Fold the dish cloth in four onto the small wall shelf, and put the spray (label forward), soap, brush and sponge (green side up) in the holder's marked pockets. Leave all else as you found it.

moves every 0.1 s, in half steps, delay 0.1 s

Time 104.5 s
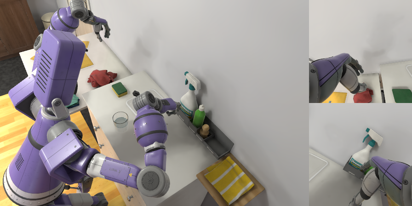C548 R516702418508599513584486553096t515488623i524601626m507606626r490540566e503677326 L434670526507600495447500415032t515477624i523430626m506430625r490460566e361672507

R425502567501462509500e513488547
R429500569501462509500
R427500573501460509500
R428500572501462509500
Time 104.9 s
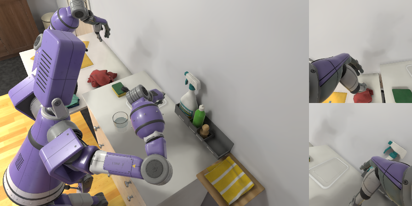C548 R500701432498599515566490574096t515488623i524601626m507606626r490540566e506675336 L434670526507600495447500415032t515477624i523430626m506430625r490460566e361672507

R431500570500462507500
R431500570500462507500
R428502572501460509500e503496574
R430500571501462509500
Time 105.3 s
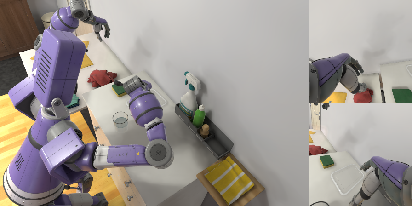C548 R485702447488599512544494590096t515488623i524601626m507606626r490540566e508675351 L434670526507600495447500415032t515477624i523430626m506430625r490460566e361672507

R431502572501462509500
R432506574501460509500
R437514573500460507500
R442520574500462507500
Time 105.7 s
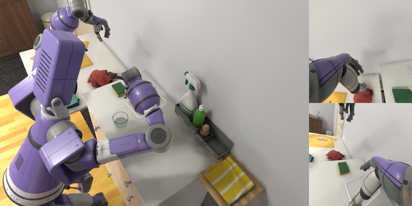C548 R470702461480598508518496598096t515488623i524601626m507606626r490540566e507676368 L434670526507600495447500415032t515477624i523430626m506430625r490460566e361672507

R449530574499462508500
R458538576499462508500e472530585
R465548576497462507500
R472556575498462504500
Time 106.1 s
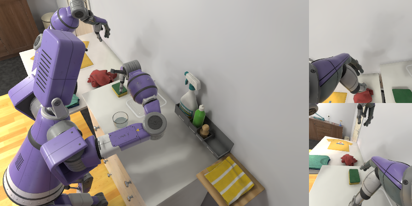C548 R458709479473596499487498599096t515488623i524601626m507606626r490540566e501683390 L434670526507600495447500415032t515477624i523430626m506430625r490460566e361672507

R478564574498462504500
R484568575496462505500
R486568571496464505500e426532590
R487564565498466504500e419510583
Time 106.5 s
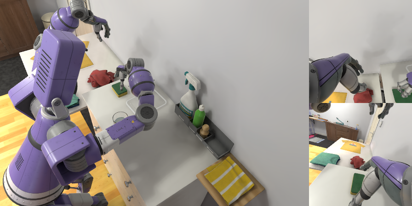C548 R454720491471595489464500593096t515488623i524601626m507606626r490540566e492690404 L434670526507600495447500415032t515477624i523430626m506430625r490460566e361672507

R493548549500474503500e426496569
R497532534500484500500e439492549
R501514516500494500500e468494524
hold
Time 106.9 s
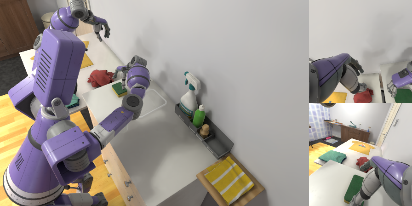C548 R452731502471594481446500584096t515488623i524601626m507606626r490540566e476691420 L434670527507600495447500415032t515477624i523430626m506430625r490460566e361672507

hold
hold
R500500500
hold
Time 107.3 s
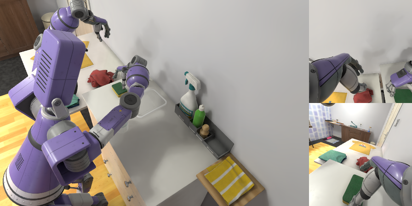C548 R452731502471594481446500584096t515488623i524602626m507606626r490540566e476691420 L434670526507600495447500415032t515477624i523430626m506430625r490460566e361672507

hold
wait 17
R492496513
R484492526500502500500
R478498532500504500500
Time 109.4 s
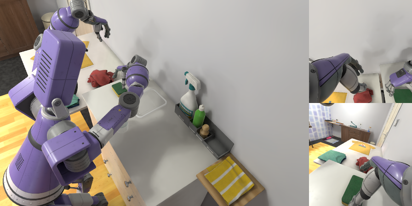C548 R451730505471594482446500584096t515488623i524602626m507606626r490540566e472690422 L434670526507600495447500415032t515477624i523430626m506430625r490460566e361672507

R482506530
R491508518
hold
R500500500
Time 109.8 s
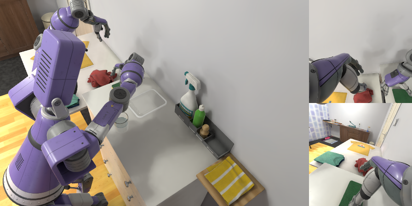C548 R448731509470594482448500585096t515488623i524602625m507606626r490540566e464689426 L434670527507600495447500415032t515477624i523430626m506430625r490460566e361672507

hold
hold
hold
hold
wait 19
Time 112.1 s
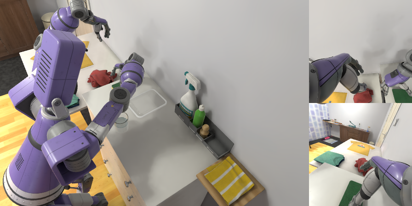C548 R448731509470594482448500585096t515488623i524603625m507606626r490540566e464689426 L434670526507600495447500415032t515477624i523430626m506430625r490460566e361672507

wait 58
R502502499
R506508491
R512516482500498500500
R518524473500496500500
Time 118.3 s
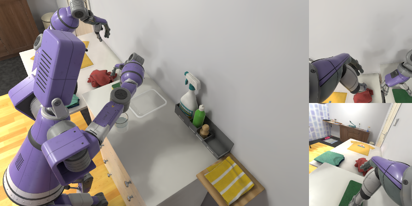C548 R449731508471594482447500585096t515488623i524604625m507606626r490540566e466690425 L434670527507600495447500415032t515477624i523430626m506430625r490460566e361672507

R518530470
R512538479500498500500
R505542489
R499538498
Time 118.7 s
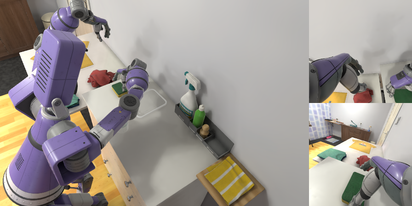C548 R452738503471594482446500584096t515488623i524604625m507606626r490540566e475695420 L434670526507600495447500415032t515477624i523430626m506430625r490460566e361672507

R500530500
R498518501
R500506500
hold
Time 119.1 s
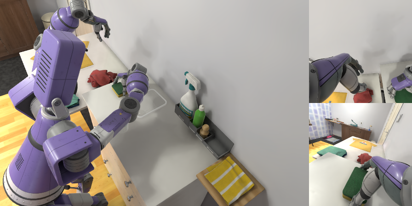C548 R452744503471594481446500584096t515488623i524604625m507606626r490540566e474699420 L434670526507600495447500415032t515477624i523430626m506430625r490460566e361672507

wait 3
Rt500504501i500499500m500499500
Rt500510502i500495501m500494500
Ri500496500m500489499
Rt500507501m500496500
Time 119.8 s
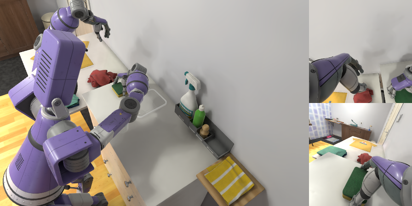C548 R452744503471594481446500584093t515493624i524599626m506603625r490540566e475698420 L434670526507600495447500415032t515477624i523430626m506430625r490460566e361672507

Ri500502499m500495500
hold
Rt500502500i500505498m500499500
Rt500507501i500504499m500498500r500500499
Rt500512501i500501499m500496500r500500497
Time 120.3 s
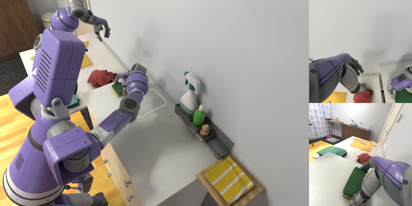C548 R452744503471594482446500584088t515495624i523598627m506598625r490540566e475698420 L434670526507600495447500415032t515477624i523430626m506430625r490460566e361672507

Rt500514502i500498500m500494500
Rt500512501m500494500r500500497
R500486500t500511501i500498500m500494500r500500497
R502468499e506476498
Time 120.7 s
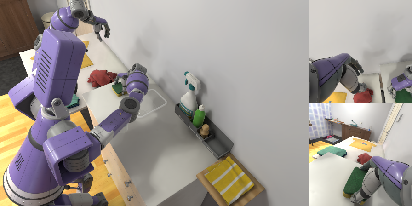C548 R452744503471594481446500584078t515503625i523595627m507595625r490540562e475698420 L434670526507600495447500415032t515477624i523430626m506430625r490460566e361672507

R503446491500504500500r500500497
R505430479500512500500m500496500r500501497
R513430462500524500500
R516440445497532500500r500501497
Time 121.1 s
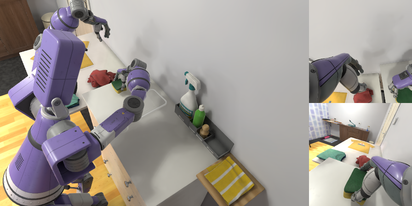C548 R453732500471594483450500587074t515505625i523593628m507593625r490541559e480693416 L434670527507600495447500415032t515477624i523430626m506430625r490460566e361672507

R519454436497538500500r500501498
R518456434498540501500e570454408
R516456433498540501500r500501499
R515458434498538501500r500501499
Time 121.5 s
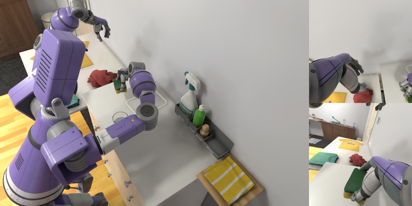C548 R456722487468594491476501597073t515505625i523593628m507593625r490542556e496685399 L434670527507600495447500415032t515477624i523430626m506430625r490460566e361672507

R518460434498538501500
R525462434498540501500
R529470436497538502500
R533474436497538502500e517462423
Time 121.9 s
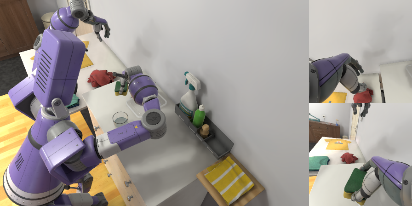C548 R461714474466594500504501600073t515505625i523593628m507593625r490543556e504675382 L434670526507600495447500415032t515477624i523430626m506430625r490460566e361672507

R539480437498538501500e512466419
R544484438498540501500e508474421
R550492439498540501500e505482423
R552494442498538501500
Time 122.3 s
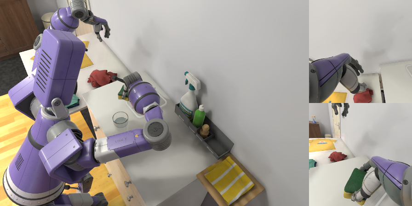C548 R470710460467594511535502594073t515505625i523593628m507593625r490543556e506668361 L434670526507600495447500415032t515477624i523430626m506430625r490460566e361672507

R555500442497538502500
R555500442497538502500
R553500443498538501500
R553500446497538500500
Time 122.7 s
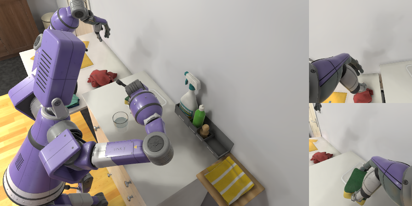C548 R482710448469593519559504580073t515505625i523593628m507593625r490543556e506668347 L434670526507600495447500415032t515477624i523430626m506430625r490460566e361672507

R553500446497540500500
R551500447498540501500e490496446
R550500446498538501500
R550500446498538501500
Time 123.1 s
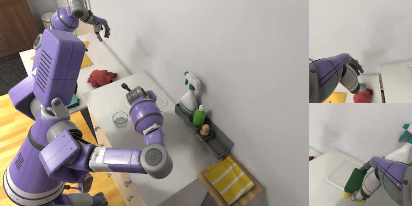C548 R491710439474593525577504563073t515505625i523593628m507593625r490543556e505669339 L434670527507600495447500415032t515477624i523430626m506430625r490460566e361672507

R550502446498538501500
R551500447498540501500
R551500447498540501500
R551500447498540501500
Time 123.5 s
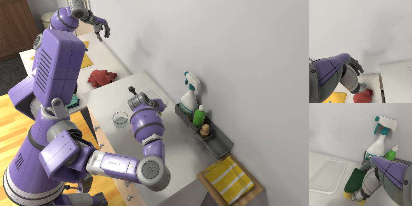C548 R502710427481593531592506539073t515505625i523593628m507593625r490543556e503670329 L434670526507600495447500415032t515477624i523430626m506430625r490460566e361672507

R553500446497540500500
R553500446497538500500e488504469
R553500443498538501500e485500471
R555500442498540501500e488506472
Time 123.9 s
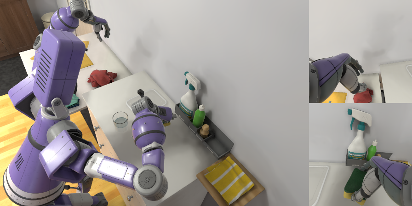C548 R513710416489593534599507513073t515505625i523593628m507593625r490543556e500672322 L434670526507600495447500415032t515477624i523430626m506430625r490460566e361672507

R556500444498540501500e491510480
R559500449498540501500
R563502451498540501500
R563502454500538500500
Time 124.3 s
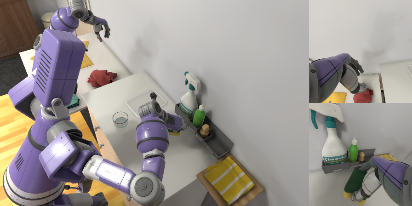C548 R525710405498593535598508484073t515505625i523593628m507593625r490543556e498674317 L434670526507600495447500415032t515477624i523430626m506430625r490460566e361672507

R565504457500540500500
R566504462500540500500
R569504466500540500500
R572504470500540500500e508490519
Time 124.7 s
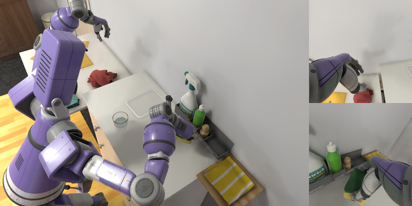C548 R539711396508593535590509457073t515505625i523593628m507593625r490543556e498675317 L434670526507600495447500415032t515477624i523430626m506430625r490460566e361672507

R571504473498540501500
R572504474500540500500
R572506474500540500500
R571506475500540500500
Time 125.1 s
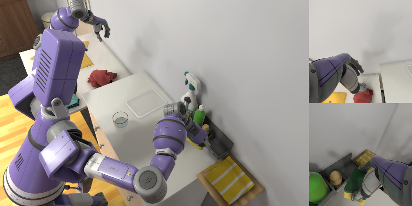C548 R555712391516593532574510434073t515505625i523593628m507593625r490543556e500674321 L434670527507600495447500415032t515477624i523430626m506430625r490460566e361672507

R549502483500528500500
R521502492
hold
R500500500499500498500
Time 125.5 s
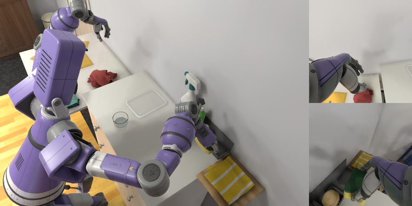C548 R563712387521593529563510423073t515505625i523593628m507593625r490543556e502673327 L434670527507600495447500415032t515477624i523430626m506430625r490460566e361672507

hold
R522506504500506500500
R551514506500514500500
R564522514500514500500e517498552
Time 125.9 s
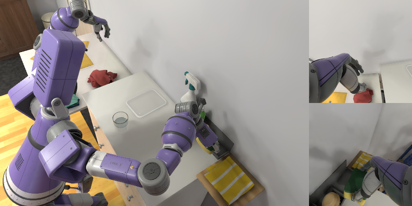C548 R568713388522594528559510420073t515505625i523593628m507593625r490543556e504673330 L434670526507600495447500415032t515477624i523430626m506430625r490460566e361672507

R558524523e515498553
R545522527e513498550
R535518522i500501499
R522508514
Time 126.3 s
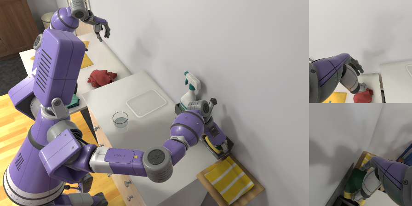C548 R578718392523594527557510418073t515505625i523593628m507593625r490543556e506673340 L434670527507600495447500415032t515477624i523430626m506430625r490460566e361672507

hold
hold
R500500500
hold
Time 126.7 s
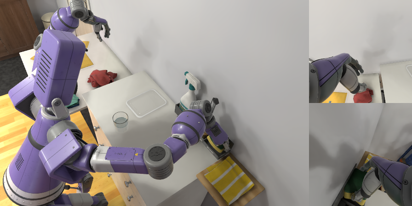C548 R579718393523594527557509418073t515505625i523593628m507593625r490543556e507674342 L434670526507600495447500415032t515477624i523430626m506430625r490460566e361672507

R502508496500502500500
R506518491500504500500
R506526491
R504528495
R500522500
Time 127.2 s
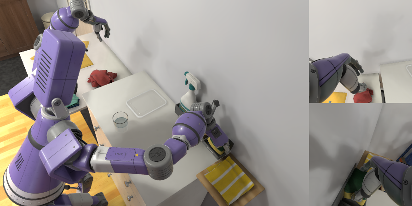C548 R580721392524593526555509417073t515505625i523593628m507593625r490543556e507675341 L434670526507600495447500415032t515477624i523430626m506430625r490460566e361672507

R500510500
hold
Rt500507500
hold
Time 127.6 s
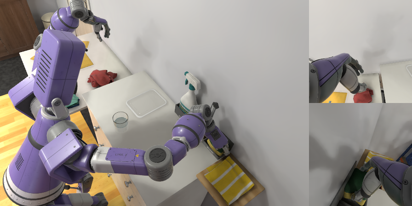C548 R580724392524593526555509417072t515506625i523592628m507592625r490543556e507676341 L434670526507600495447500415032t515477624i523430626m506430625r490460566e361672507

Rt500503500i501504499m500499500r500500501
Rt500493500i501508498m500506501r500499505
R502500499t500484498i501512497m500512500r500497507
R503500498t501485498i500512497m500513500r500499506
R502500496t501488497i500510497r500499506
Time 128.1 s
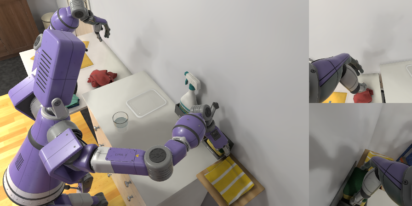C548 R580724392524594526555509417092t515494624i524600626m507601626r490541561e507676341 L434670527507600495447500415032t515477624i523430626m506430625r490460566e361672507

Rt501493498
R502500499t500499500i500502500m499500500r500499503
R502500499
hold
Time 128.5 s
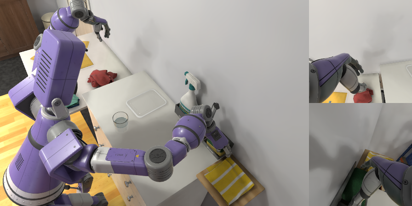C548 R581724391524594526555509417096t515486622i524606624m506607626r490540566e507676341 L434670526507600495447500415032t515477624i523430626m506430625r490460566e361672507

hold
hold
R498498501t500509502i500496501m500496500
R500496503t500510502i500490501m500491500
R498496504t500509501i500490500m500489499
